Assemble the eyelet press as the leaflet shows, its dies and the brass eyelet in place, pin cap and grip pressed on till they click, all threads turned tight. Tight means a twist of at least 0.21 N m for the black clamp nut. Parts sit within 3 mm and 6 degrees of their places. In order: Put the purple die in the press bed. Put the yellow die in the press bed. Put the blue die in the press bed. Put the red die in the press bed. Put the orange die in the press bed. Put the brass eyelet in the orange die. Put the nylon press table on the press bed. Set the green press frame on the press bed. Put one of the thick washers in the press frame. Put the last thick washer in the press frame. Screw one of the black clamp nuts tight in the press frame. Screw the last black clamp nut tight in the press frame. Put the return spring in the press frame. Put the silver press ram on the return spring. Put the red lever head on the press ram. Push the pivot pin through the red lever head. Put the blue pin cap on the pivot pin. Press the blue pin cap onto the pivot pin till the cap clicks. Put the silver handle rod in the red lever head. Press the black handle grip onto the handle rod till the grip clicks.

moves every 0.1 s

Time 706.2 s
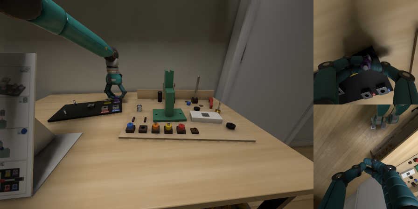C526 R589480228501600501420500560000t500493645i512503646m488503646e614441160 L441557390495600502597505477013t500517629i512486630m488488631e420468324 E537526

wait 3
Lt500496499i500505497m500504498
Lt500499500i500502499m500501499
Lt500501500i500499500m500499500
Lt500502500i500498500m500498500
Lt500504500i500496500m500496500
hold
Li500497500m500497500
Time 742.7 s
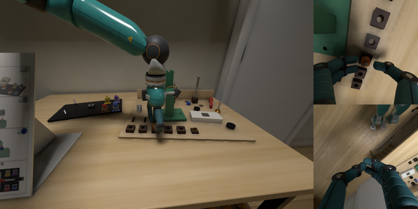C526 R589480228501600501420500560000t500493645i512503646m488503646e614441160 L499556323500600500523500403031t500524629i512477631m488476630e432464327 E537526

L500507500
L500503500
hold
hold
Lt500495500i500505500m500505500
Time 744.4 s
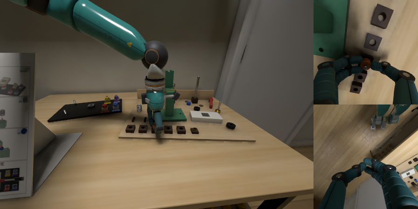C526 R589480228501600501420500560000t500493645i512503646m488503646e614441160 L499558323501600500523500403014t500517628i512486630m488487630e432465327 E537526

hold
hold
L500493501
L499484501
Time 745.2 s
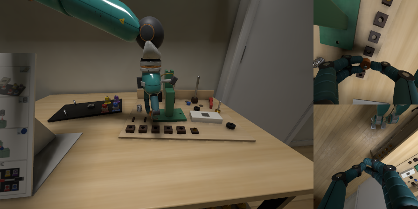C526 R589480228501600501420500560000t500493645i512503646m488503646e614441160 L494545326501600501525500403014t500517629i512486631m488487630e425458325 E537526

L451499526499495501500e461488487
L451500527500495500500
L452501526500494500500
L451501525500494500500
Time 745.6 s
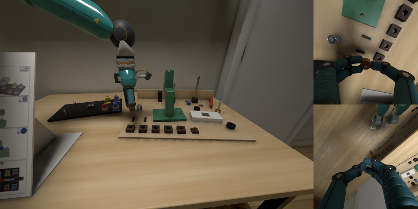C526 R589480228501600501420500560000t500493645i512503646m488503646e614441160 L473545337501600500533500406014t500517629i512486631m488487630e408454319 E537526

L451501526500495500500
L451500526500495501500
L451500526500494501500
L452500526500494500500
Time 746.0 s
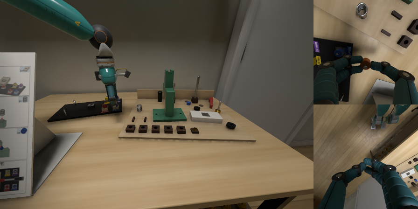C526 R589480228501600501420500560000t500493645i512503646m488503646e614441160 L452545348501600500541500409014t500517629i512486631m488487630e397451312 E537526

L452501526500495500500
L451501526501495500500i500505497
L451500526501494501500
L452501526500494501500
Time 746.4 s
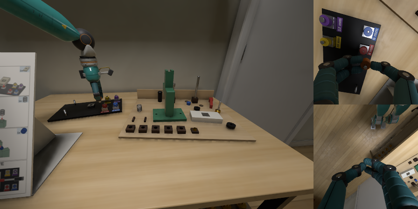C526 R589480228501600501420500560000t500493645i512503646m488503646e614441160 L431545360501600500548500412014t500517629i512486631m488487630e392450307 E537526

L457506524500495500500
L463511520500496500500
L478513512e504504506
L491513504
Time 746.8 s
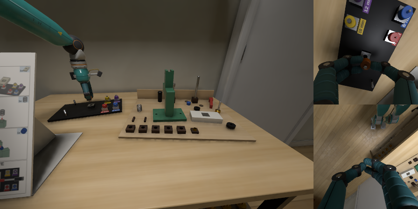C526 R589480228501600501420500560000t500493645i512503646m488503646e614441160 L415550368501600499553499415014t500517629i512486631m488487630e392453308 E537526

L499508501
hold
hold
hold
hold
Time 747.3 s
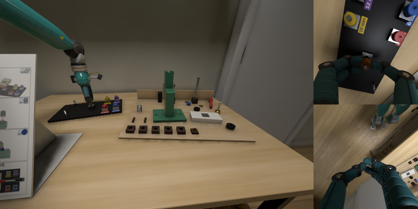C526 R589480228501600501420500560000t500493645i512503646m488503646e614441160 L415552368500600500553500415014t500517629i512486631m488487630e393454309 E537526

L500500500501500500500
L501502500503500501500
L501504499505500502500
L501505499504500501500
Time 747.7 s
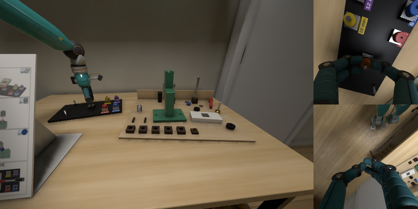C526 R589480228501600501420500560000t500493645i512503646m488503646e614441160 L416553368499600505553505415014t500517629i512486631m488487630e392453308 E537526

L501505499
L500505500
L500506500
L500507500
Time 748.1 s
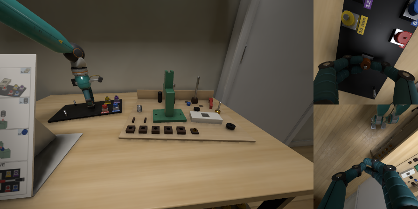C526 R589480228501600501420500560000t500493645i512503646m488503646e614441160 L416556368499600505553505415014t500517629i512486631m488487630e393454309 E537526

L500506500
L500505500
L500505500
hold
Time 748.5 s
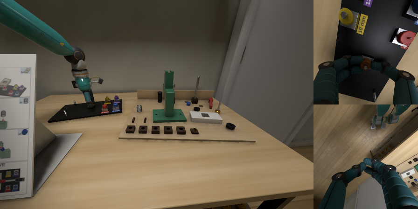C526 R589480227501600501420500560000t500493645i512503646m488503646e614441160 L415558368499600506553505415014t500517629i512486631m488487630e393455309 E537526

L500500500i500506497
hold
Li500506496
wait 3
Lt500498499i500504498m500502499
Lt500499500i500501500m500501500
Lt500501500i500499500m500499500
Lt500502500i500497500m500497500
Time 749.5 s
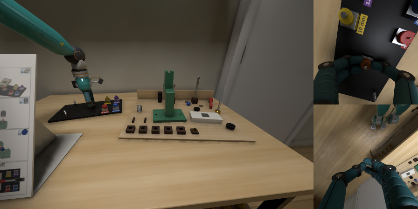C526 R589480228501600501420500560000t500493645i512503646m488503646e614441160 L415557368499600505553505415015t500518629i512485631m488487630e393455309 E537526

Lt500504500i500496500m500496500
Lm500496500
Li500496500m500496500
Lt500500501m500497500
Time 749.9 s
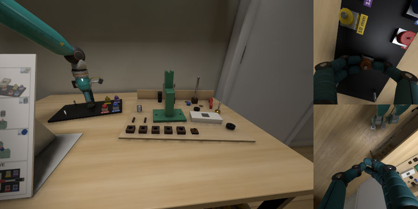C526 R589480228501600501420500560000t500493645i512503646m488503646e614441160 L415557368499600505553505415023t500522629i512481631m488482630e393455309 E537526

Lt500499500
Lt500499500
Lt500501500i500498500m500497500
L500498500
L500495500m500498500
L501490499t500501500
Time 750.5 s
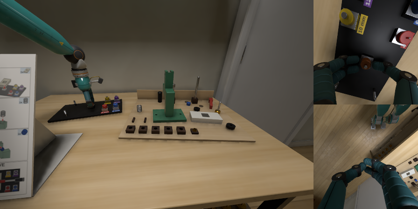C526 R589480228501600501420500560000t500493645i512503646m488503646e614441160 L415556368499600505553505415026t500522629i512479631m488479631e393454309 E537526

L502483498t500499500i500501500m500501500
L506472496t500497499i500502499m500502499
L515469492t500496500i500504500m500504500
L530481485t500498499i500502499m500502499
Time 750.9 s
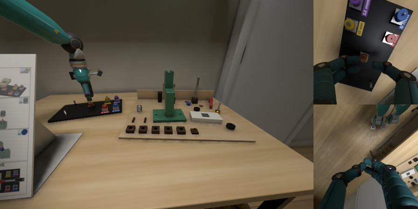C526 R589480228501600501420500560000t500493645i512503646m488503646e614441160 L419546366499600506553505415023t500520629i512480631m488480630e390450305 E537526

L544494479499501500500t500501500i500501500m500500501
L549500477t500501500i500501500m500501500
L550500477499501500500t500501501m500500501
L549501476t500499500i500501500m500501500
